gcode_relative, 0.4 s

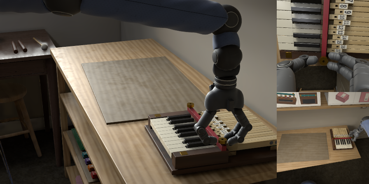R 789 -839 77, 0 1 -100, 99 -11 0, 27, tips 0 -25 158, 15 25 160, -15 24 160. Base. Camera 174 -1884 714, 30 88 -37, 94 -33 -1

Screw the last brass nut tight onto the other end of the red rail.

G91 G1 X0.7 Y-1.8 Z0.4 A0.2 B0.0 C43.5 S26.9
